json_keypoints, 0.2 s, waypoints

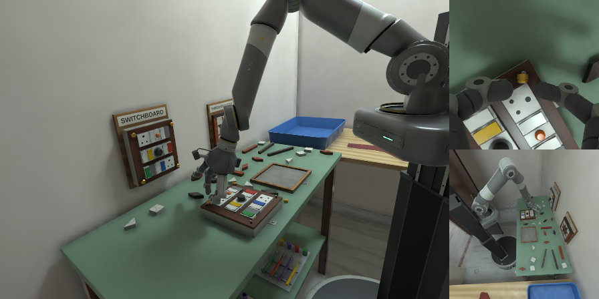R 611 -77 892, 38 7 -92, 32 -94 6, 25, tips 0 -25 158, 30 122 159, 0 23 160, -30 124 158. Base. Camera 532 602 1291, 2 -94 -33, -100 0 -8
{"arm": {"points": [565.2, -84.9, 1002.6, 603.4, -55.6, 890.4, 617.9, -97.8, 893.3], "thumb": [0.0, -25.1, 157.7], "index": [30.3, 122.4, 159.1], "middle": [0.0, 22.9, 160.0], "ring": [-30.3, 123.9, 157.8]}, "base": [0.0, 0.0, 0.000]}

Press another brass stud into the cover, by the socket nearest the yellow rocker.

{"arm": {"points": [573.3, -83.6, 988.8, 611.5, -54.3, 876.6, 625.9, -96.3, 879.4], "thumb": [0.0, -25.6, 158.0], "index": [30.3, 125.4, 156.2], "middle": [0.0, 22.6, 160.0], "ring": [-30.3, 125.2, 156.9]}}
